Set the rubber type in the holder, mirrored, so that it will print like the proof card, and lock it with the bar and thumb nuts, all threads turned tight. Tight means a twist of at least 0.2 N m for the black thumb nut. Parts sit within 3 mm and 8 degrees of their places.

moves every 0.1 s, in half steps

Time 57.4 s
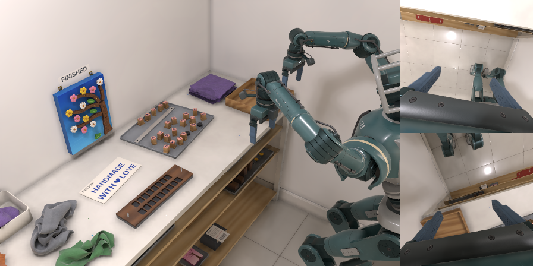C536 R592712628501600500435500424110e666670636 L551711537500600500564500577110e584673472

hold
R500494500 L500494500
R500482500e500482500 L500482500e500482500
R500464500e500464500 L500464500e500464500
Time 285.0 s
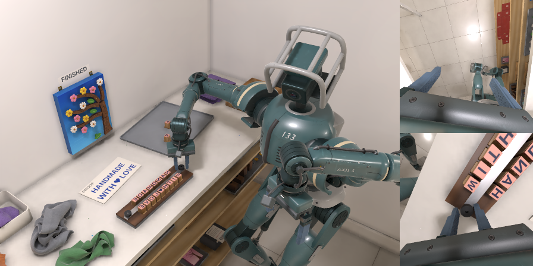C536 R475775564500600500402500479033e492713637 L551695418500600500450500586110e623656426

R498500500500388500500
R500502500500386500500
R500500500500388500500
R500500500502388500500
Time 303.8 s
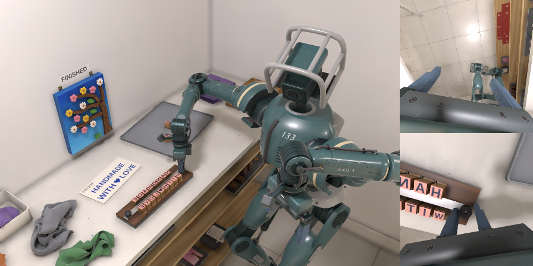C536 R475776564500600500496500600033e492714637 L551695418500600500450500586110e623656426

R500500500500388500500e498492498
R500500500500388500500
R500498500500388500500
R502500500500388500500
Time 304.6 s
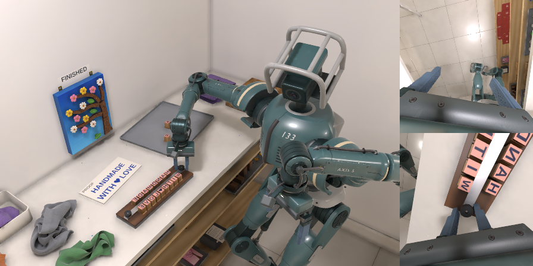C536 R475776564500600500401500488033e492713637 L551695418500600500450500586110e623656426

R500500500500388500500
R500500500500388500500
R500500500502388500500e496492496
R500500500502388500500
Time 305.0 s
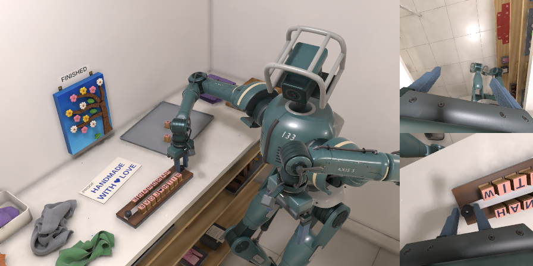C536 R475776564500600500440500420033e492713637 L551694418500600500450500586110e623656426

R500500500500386500500
R500500500500386500500
R500500500500390500500
R500500500500400500500
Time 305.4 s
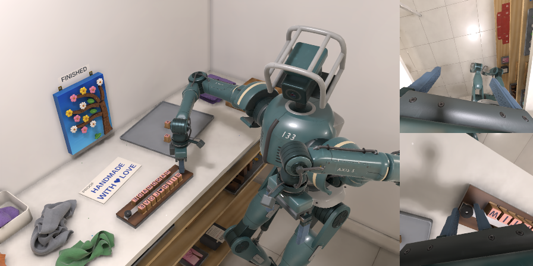C536 R475776564500600500517500401033e492712637 L551695418500600500450500586110e623656426

R500500500500418500481
R500500500500452500500
hold
hold
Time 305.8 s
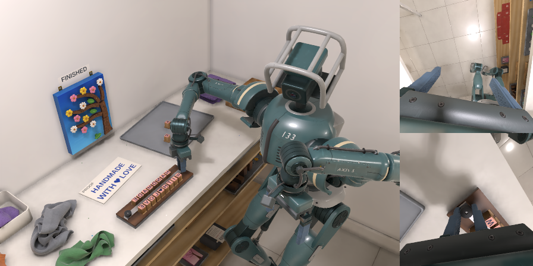C536 R475776564500600499545499411025e492712637 L551695418500600500450500586110e623656426

R500500500502506500500
R500500500500532500500
R500500500500562500500
R500500500500590500500
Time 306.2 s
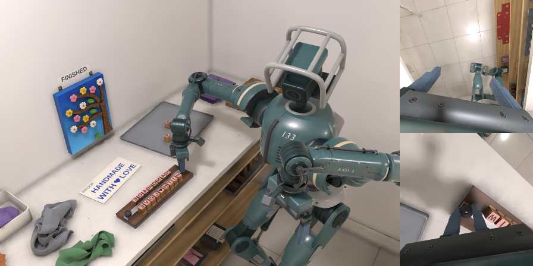C536 R475776564500600500516500401025e492713637 L551695418500600500450500586110e623656426

R500500502500604500500
R500500502500610500500
R500500502500614500500e500496502
R500500502500614500500
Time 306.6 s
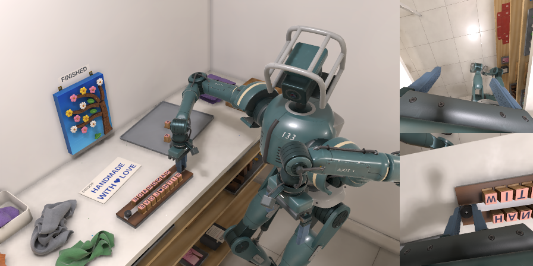C536 R475776563500600500439500421025e492713636 L551695418500600500450500586110e623656426

R500500502500614500500
R500500502500614500500
R500500504500612500500
R500500504500612500500
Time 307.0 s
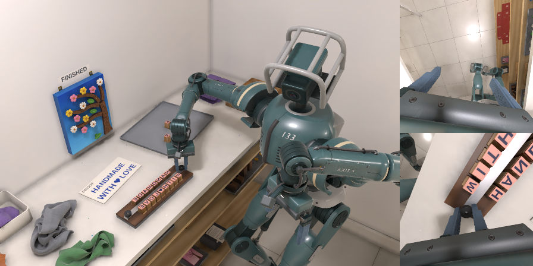C536 R474776564500600500400500490024e492713636 L551695418500600500450500586110e623656426

R500500504500614500500
R502500502500614500500e500496500
R502500502500612500500
R502500502500614500500
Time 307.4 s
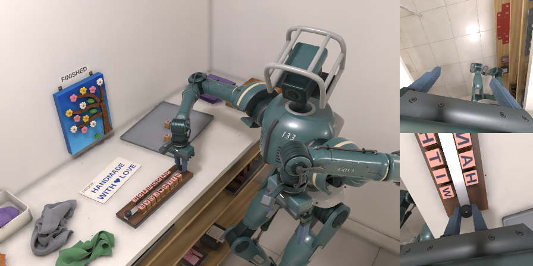C536 R474776564500600500425500566024e492713637 L551695418500600500450500586110e623656426

R502502502500612500500
R502502502500614500500
R502502502500614500500
R502502502500612500500
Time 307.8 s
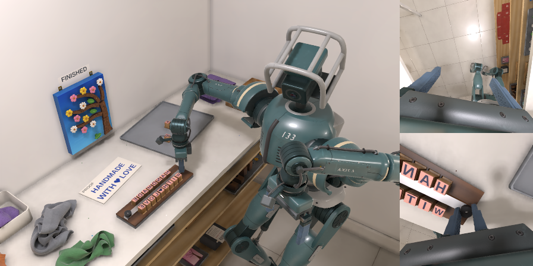C536 R474776564500600500498500600024e492714637 L551695418500600500450500586110e623656426

R502502502500612500500
R502502502500612500500e500498500
R502502502500612500500
R502502502500614500500
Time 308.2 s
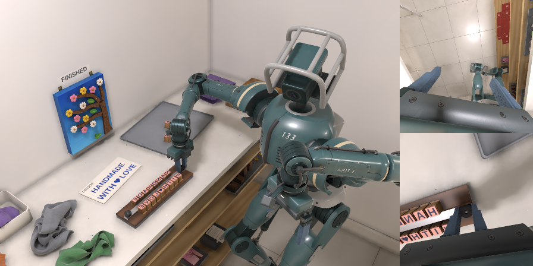C536 R474776564500600500565500576024e492714637 L551695418500600500450500586110e623656426

R502502502500610500500
R502502502500598500500
R502502502500582500500
R502502502500548500500
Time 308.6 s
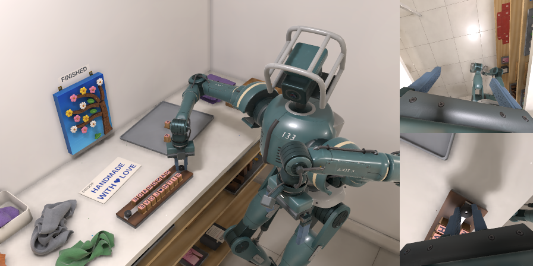C536 R474776564500600500599500511024e492715637 L551695418500600500450500586110e623656426

R502502502500518500500
hold
hold
R502502502500498500510
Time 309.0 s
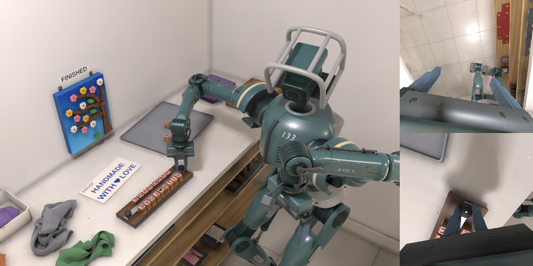C536 R474776564500600500600500507025e492715637 L551695418500600500450500586110e623656426

R502502502500498500509
R500500500
hold
R500500498498494500500
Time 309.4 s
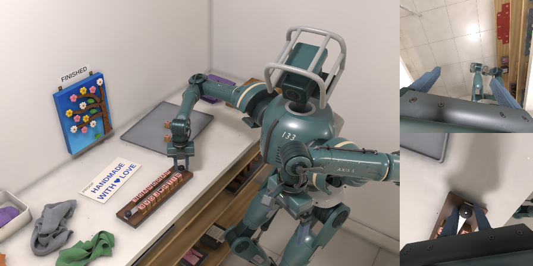C536 R475776564500600500600500508033e492715637 L551695418500600500450500586110e623656426

R500500500500466500500
R500500500500434500500e498490500
R500500500500406500500
R500500500500388500500
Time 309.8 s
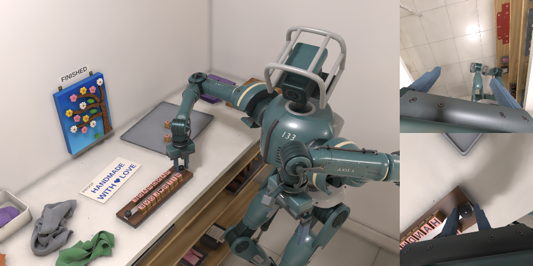C536 R475776564500600500582500557033e492713637 L551695418500600500450500586110e623656426

R500500500500382500500
R500500500500380500500
R500500500500380500500
R500500500500380500500
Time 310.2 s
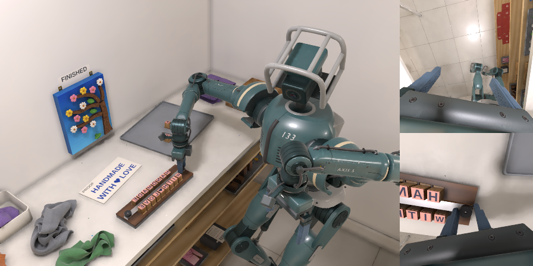C536 R475776564500600500509500600033e492714637 L551695418500600500450500586110e623656426

R500500500500380500500
R500500500500384500500
R500500500500396500500
R500500500500412500481
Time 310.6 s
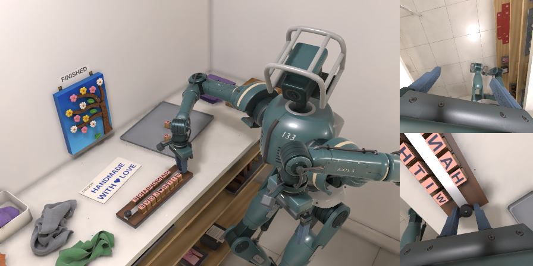C536 R475776564500600500435500576032e492714637 L551695418500600500450500586110e623656426

R500500500500448500500
hold
R500500500500498500500
R500500500500504500500
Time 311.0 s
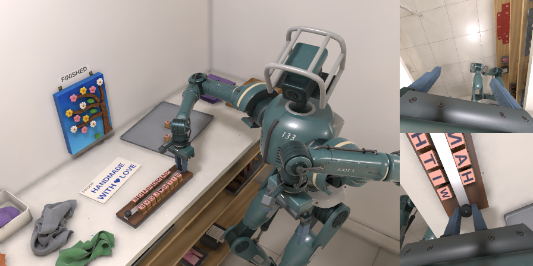C536 R475776564500600500424500565024e492714637 L551695418500600500450500586110e623656426

R500500500500524500500
R500500500500548500500e500496502
R500500500500568500500
R500500500500578500500
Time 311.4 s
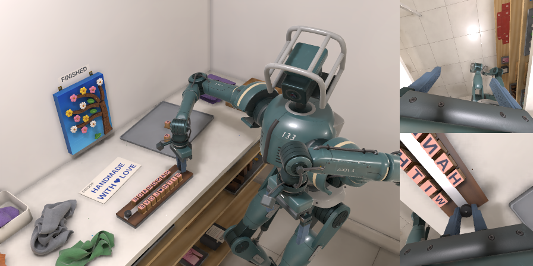C536 R475776564500600500454500589024e492714637 L551695418500600500450500586110e623656426

R500500500500574500500
R500500500500564500500
R500500500500558500500
R498500502500556500500
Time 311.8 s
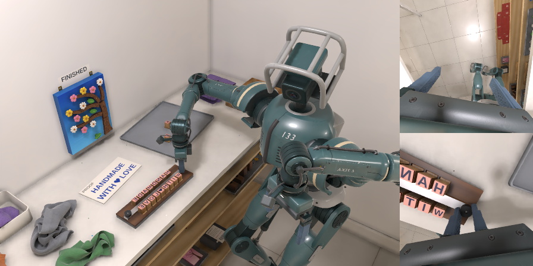C536 R475776564500600500499500600024e492714637 L551695418500600500450500586110e623656426

R498500502500554500500
R498500502500552502500
R498500502500554502500
R500500502500554500500e500492502
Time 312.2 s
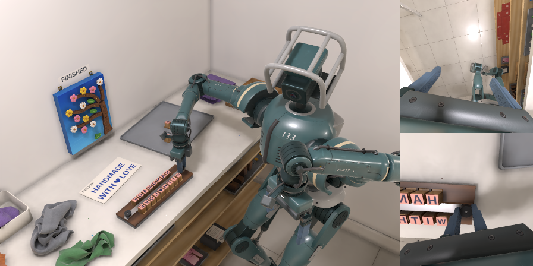C536 R475776564500600500537500593024e492714637 L551695418500600500450500586110e623656426

R500500502500554500500
R500500502500552500500
R500500502500534500500
hold
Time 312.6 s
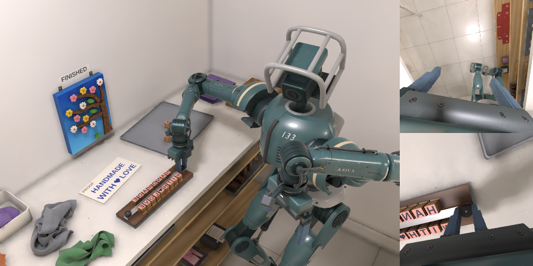C536 R475776563500600500561500579024e492714636 L551695418500600500450500586110e623656426

hold
R500500504500504500512
hold
hold
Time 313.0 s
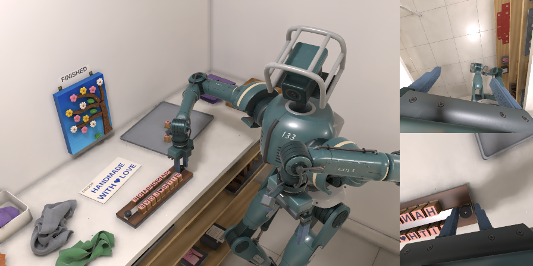C536 R475776564500600500562500578036e492714637 L551695418500600500450500586110e623656426

hold
R500496498
R500484498
R500466500500500500534
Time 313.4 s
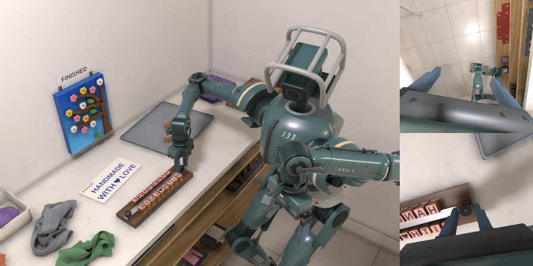C536 R475774564500600500562500578036e492713637 L551695418500600500450500586110e623656426

R500434500
R500406500
R500392500
R500396500
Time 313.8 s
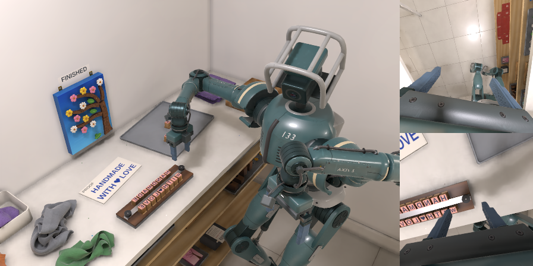C536 R475754564500600500563500578070e492710637 L551695418500600500450500586110e623656426

R500420500
R500450500
R500476500
hold
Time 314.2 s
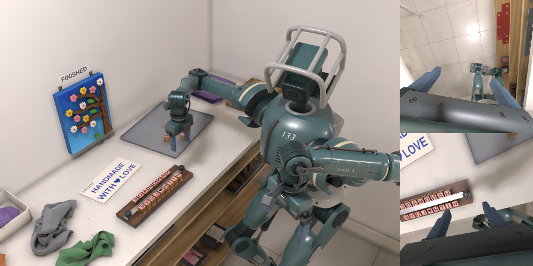C536 R475745564500600500562500578070e490708635 L551695418500600500450500586110e623656426

hold
hold
hold
hold
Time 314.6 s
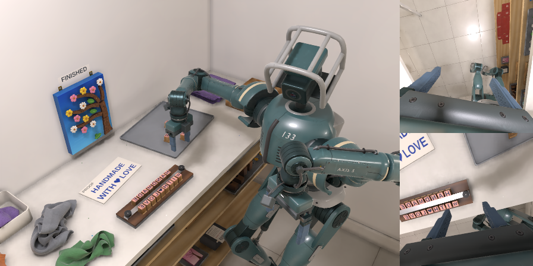C536 R475745564500600500562500578070e490708635 L551695418500600500450500586110e623656426

hold
hold
hold
hold
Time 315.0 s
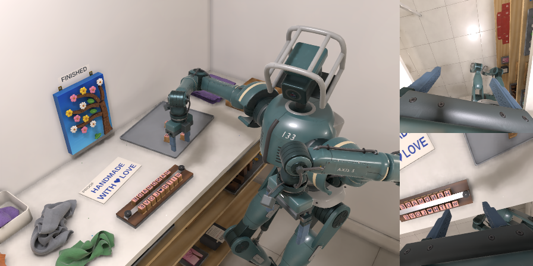C536 R475745564500600500562500578070e490708635 L551695418500600500450500586110e623656426

done
